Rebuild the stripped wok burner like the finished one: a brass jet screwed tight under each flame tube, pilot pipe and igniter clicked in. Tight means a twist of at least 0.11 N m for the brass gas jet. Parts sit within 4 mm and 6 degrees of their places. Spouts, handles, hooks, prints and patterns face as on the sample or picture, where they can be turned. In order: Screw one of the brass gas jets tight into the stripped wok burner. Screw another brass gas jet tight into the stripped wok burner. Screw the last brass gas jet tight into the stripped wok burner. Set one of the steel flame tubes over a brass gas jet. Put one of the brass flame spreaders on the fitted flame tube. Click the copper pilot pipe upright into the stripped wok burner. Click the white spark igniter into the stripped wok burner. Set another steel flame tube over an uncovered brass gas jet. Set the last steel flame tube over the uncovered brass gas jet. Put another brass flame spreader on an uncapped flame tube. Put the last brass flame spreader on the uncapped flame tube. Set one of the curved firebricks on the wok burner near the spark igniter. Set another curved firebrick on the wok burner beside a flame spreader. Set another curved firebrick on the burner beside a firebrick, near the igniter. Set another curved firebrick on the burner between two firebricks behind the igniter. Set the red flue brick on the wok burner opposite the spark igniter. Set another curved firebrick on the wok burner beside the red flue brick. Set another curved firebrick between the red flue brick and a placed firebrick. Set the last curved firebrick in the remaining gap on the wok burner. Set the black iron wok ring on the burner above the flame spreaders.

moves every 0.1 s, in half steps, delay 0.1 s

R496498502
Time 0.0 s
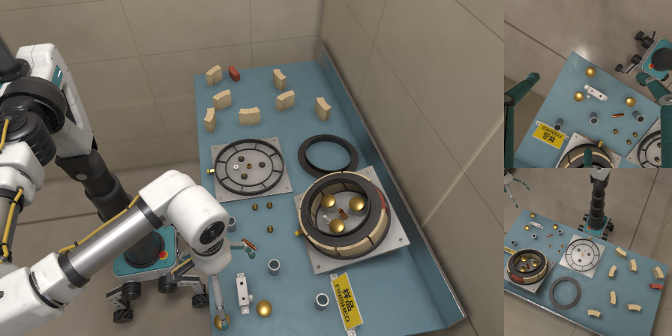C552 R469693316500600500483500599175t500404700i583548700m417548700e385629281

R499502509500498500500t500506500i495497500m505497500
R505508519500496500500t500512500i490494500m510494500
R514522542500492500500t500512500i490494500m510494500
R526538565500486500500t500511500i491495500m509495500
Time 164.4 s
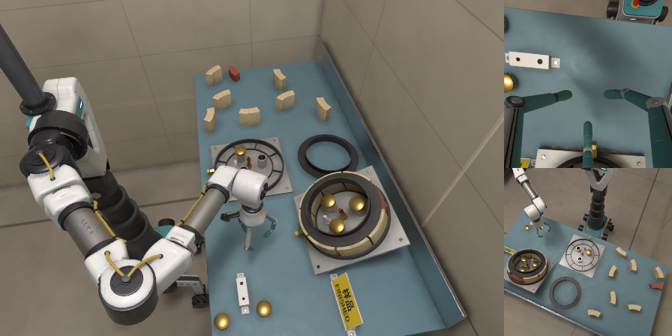C552 R489750366500600501531499595061t500463699i532519700m468518699e424662299

R517498346497520501500e434492455
R516498348498522499500e443490463
R516506355498522499500
R515518368498520499500
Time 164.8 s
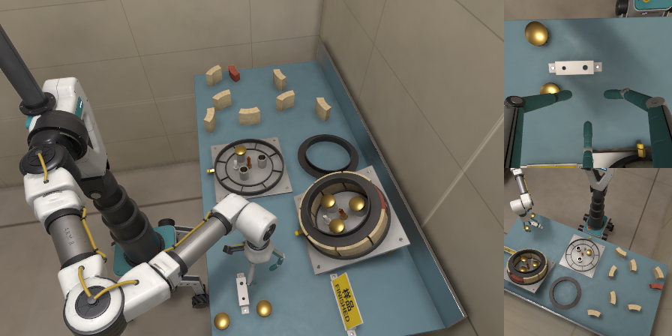C552 R492750342499600501541500591061t500463699i532519700m468518699e416660293

R510546407498518499500
R504570448498514499500
R501572479498510499500
R499556495498508499500
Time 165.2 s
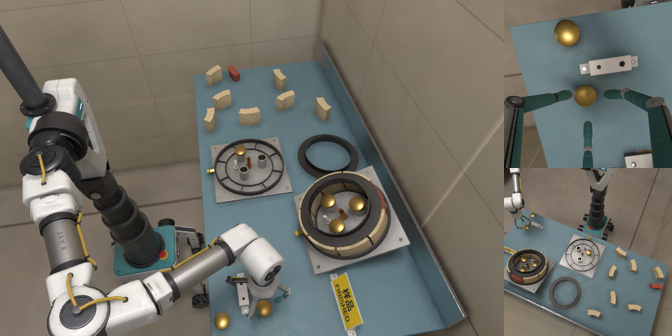C552 R494757324499600501551499586062t500463699i532519700m468518699e411661290

R497532501
hold
hold
hold
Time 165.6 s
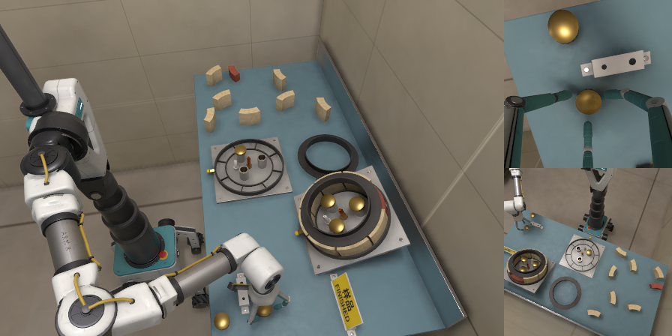C552 R494765322500600500554500584062t500463699i532519700m468518699e412663291

hold
R501504503
R501512503t500502500i497498500m502499500
R501518503t500505500i495497500m504498500
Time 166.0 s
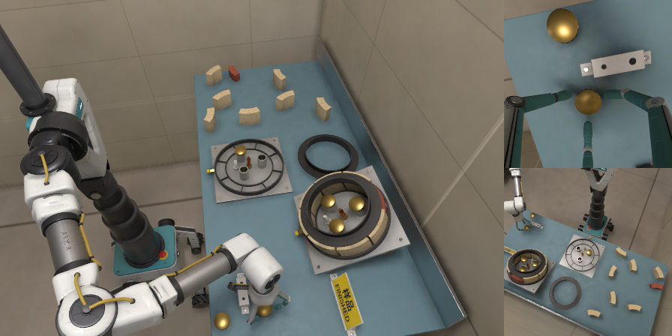C552 R494766323500600500554500584061t500463699i532519700m468518699e412664291

R498518503
R498514503t500505500i495497500m504498500
R497510501t500505500i495497500m504498500
R497504501t500505500i495497500m504498500
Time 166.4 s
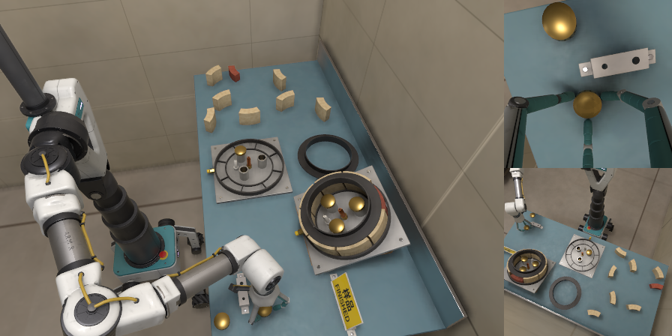C552 R495769323500600500554500584050t500469699i526515700m472516699e413665292

Rt500500501i495497500m504498500
Rt500499500i500500499m499500500
Rt500505499i494496498m505497499
Rt500511497i489493497m511494497
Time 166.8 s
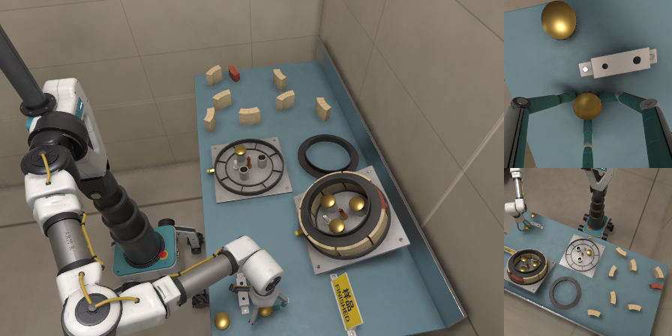C552 R495770323500600500554500584046t500469700i524514700m474515699e413665292

Rt500514496i483490495m517491495
R498488503
R498474503t500512497i484490495
R500444507i484489495
R498408515
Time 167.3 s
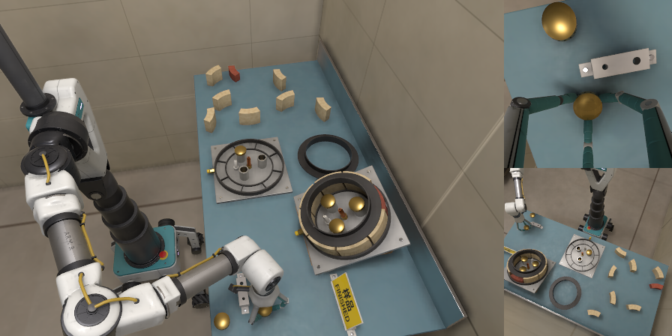C552 R494769323500600500554500584043t500472699i523514699m475514699e413665292

R499388544
R498392583e520474510
R499420624
R501452648
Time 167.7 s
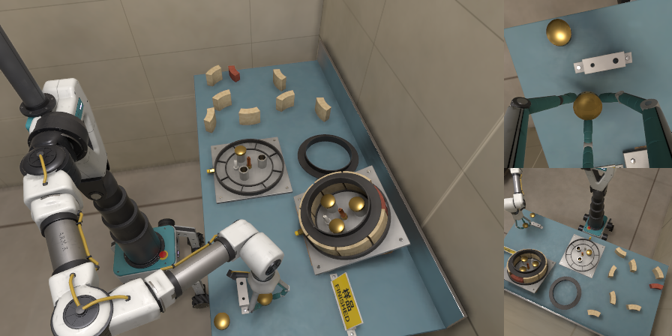C552 R495753329500600500554500584043t500472699i523514699m475514699e412661291

R500478662
R500492664
R499496666500502500500e583506567
R499496666e585500576
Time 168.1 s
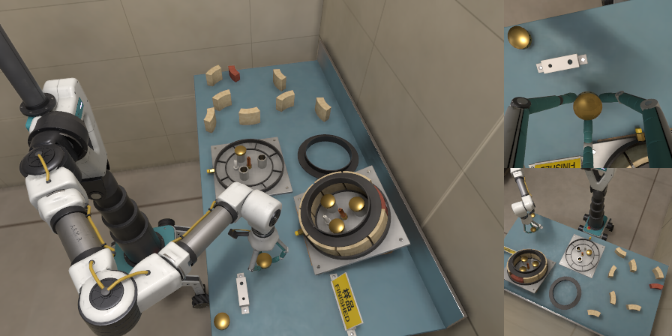C552 R495747359500600500554500584043t500472699i523514699m475515699e428661302

R499494666
R498496665
R498496665
R498496665e573508603
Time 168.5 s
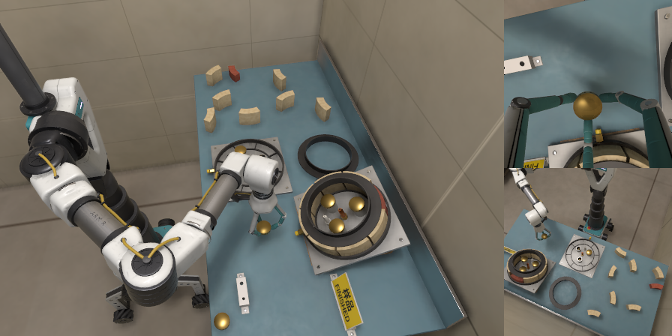C552 R496747388500600499554501584043t500472699i523514699m475514699e443661318

R499496666e569504613
R499494666503502499500e563504619
R499496666e556506623
R500496664e551508635
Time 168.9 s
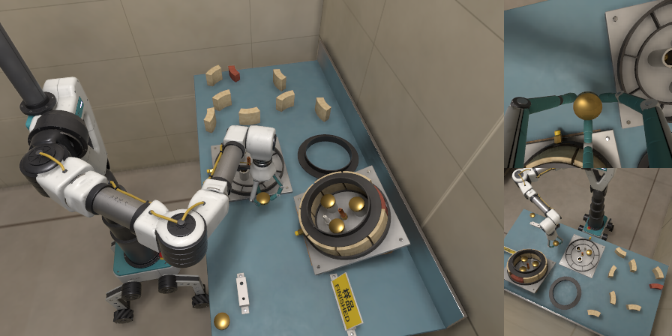C552 R496747413500600500555501584043t500472699i523514699m475514699e453662333

R498496665e542508638
R498494665500500500500e533506645
R498498661e521512642
R498506649e512514638
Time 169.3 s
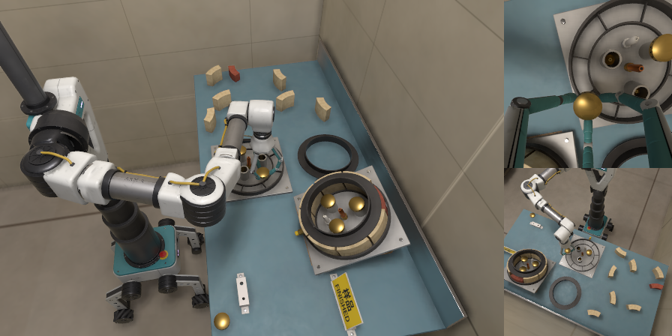C552 R497747441499600500555501583043t500472699i523514699m475515699e461663358

R497516620501502498500e504518613
R498524581e499518574
R498522541
hold
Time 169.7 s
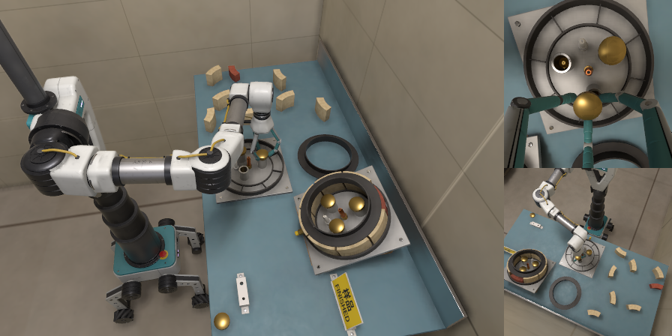C552 R497751464499600500556501583043t500472699i523514699m475515699e462666380

R498502503
hold
hold
hold
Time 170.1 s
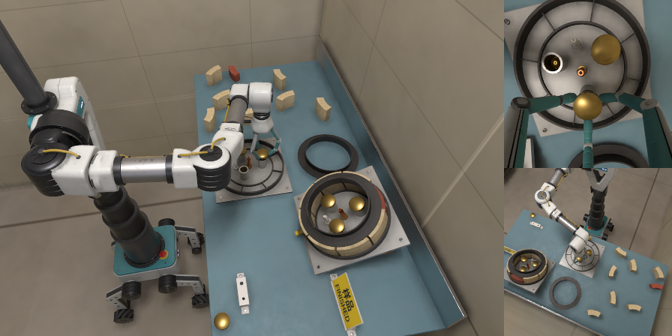C552 R497752465500600500556500583043t500472699i523514699m475515699e462666381

R496502502503500499500
R495508501
R495514501503500499500
R496518502
R496518502
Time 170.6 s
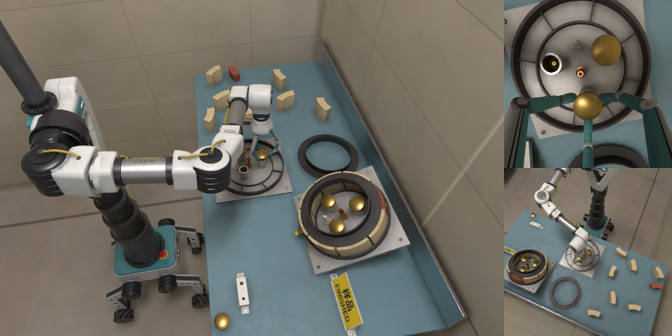C552 R497754465500600502556499583043t500472699i523514699m475515699e462668380

R496514502
R497508501t500510498i483490495
hold
hold
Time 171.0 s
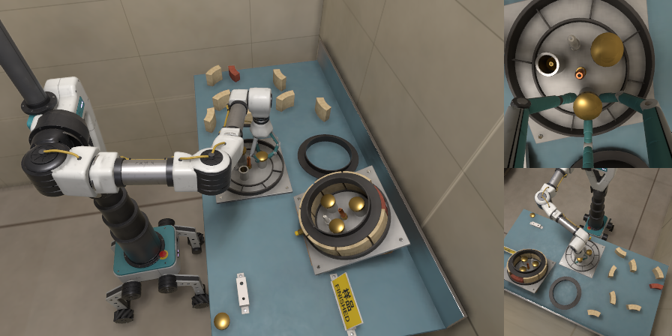C552 R497756465500600502556498583043t500472699i523514699m475514699e462669380

Rt500505499i492495498m508496498
R497500501t500501500i500500501m500501500
Rt500499500i501500500m499501500
Rt500498500i501501500m499501500
Rt500498500i502501499m498501500
Rt500497500i502501500m498501500
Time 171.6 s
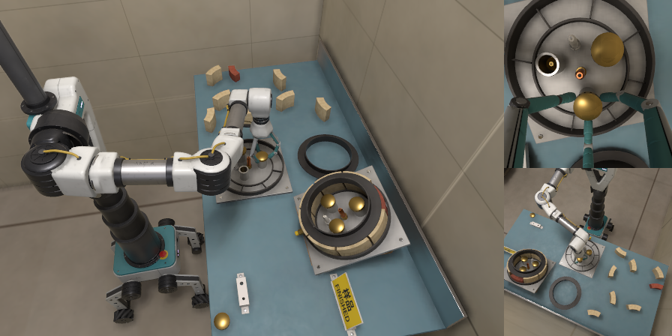C552 R497757465500600502556498583048t500470699i525516699m473516699e462669380

Rt500495500i506503500m495502500
Rm497501500
Ri504501500m497501500
R499488502i502500500
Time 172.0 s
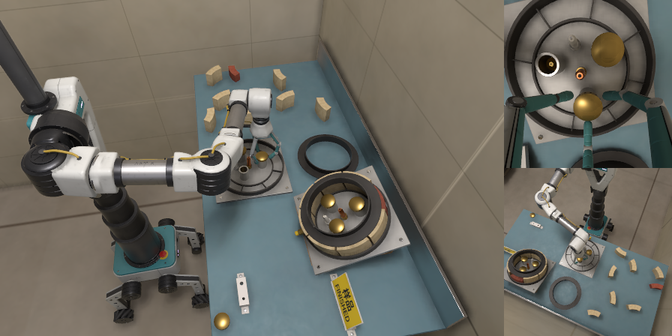C552 R497757465500600502556499583057t500465699i530518699m470517699e462669380

R499474502t500499500
R494454487500502500500
R489438460500504500500
R481440423t500498500i502501500m499501500e501464414
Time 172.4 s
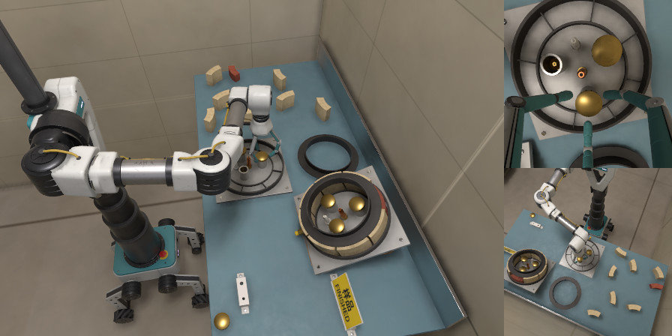C552 R496752464500600502557499582059t500464699i531518699m469518699e462668379

R472460385500504500500e493474381
R466482360500504500500e484482361
R462494348499506502500
R463498346
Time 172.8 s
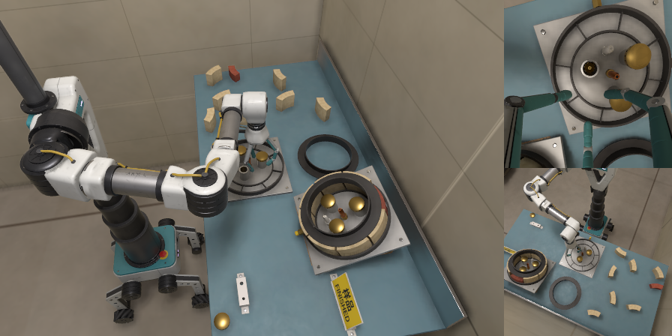C552 R492746444501600502559498581062t500463699i532519699m468519699e461663360

R463498346497504501500
R463498346497504501500e439494357
R462500348497504501500e431492364
R462498348499506502500e421494369
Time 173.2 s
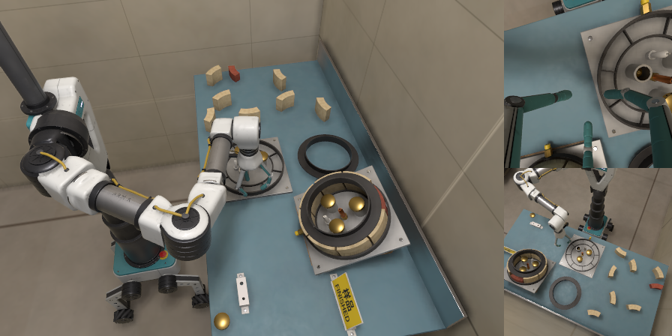C552 R486746417501600502561498579062t500463699i532519699m468519699e453662334

R462498348e410496372
R463498346497504501500e403492379
R463498346497504501500
R463498346497506501500
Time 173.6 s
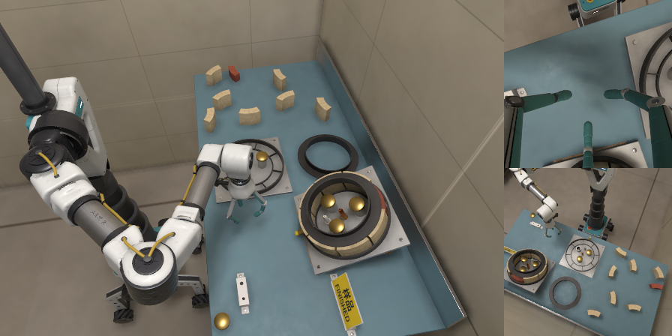C552 R479746387500600502563498578062t500463699i532519699m468519699e434660307

R463496346
R462498348497504501500
R462498348497504501500
R462498348497504501500
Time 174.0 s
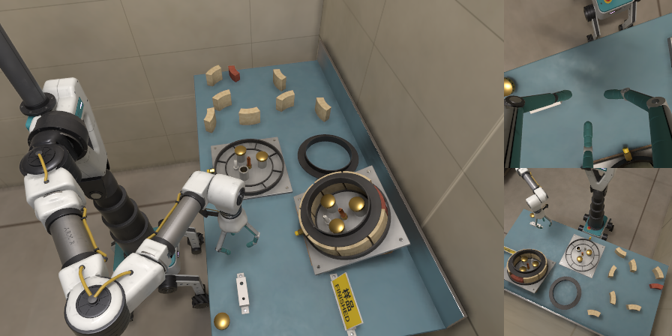C552 R473746363500600501565499576062t500463699i532519699m468519699e418660294

R463498346499506502500
R463498346
R463498346497506501500
R466508357
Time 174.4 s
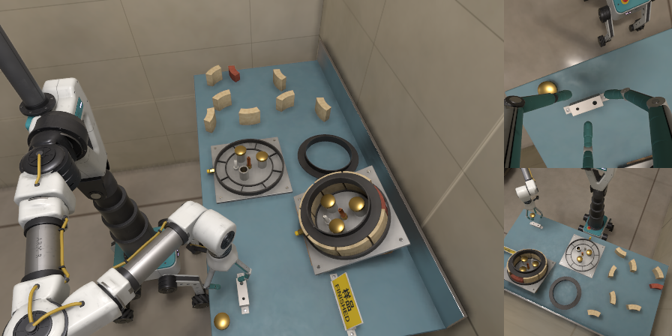C552 R466746332500600501568499574062t500463699i532519699m468519699e390659282

R470526376497504501500
R479554412
R487580452498504499500
R493584481
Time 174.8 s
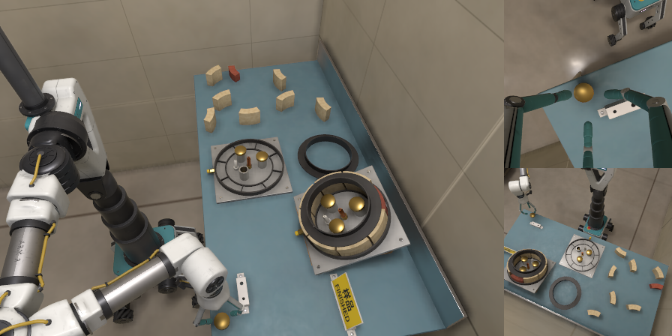C552 R462752316499600501569500573062t500463699i532519699m468519699e381659280

R495570497498502499500
R499544502
R498522503
hold
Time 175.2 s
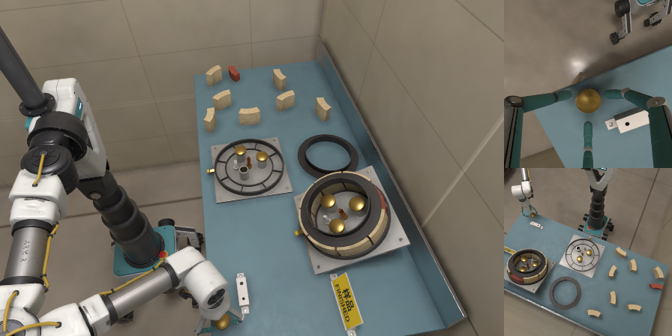C552 R462764314499600500570500572062t500463699i532519699m468519699e383659281

hold
hold
R499506502
R501514503t500502500i498499500m501499500
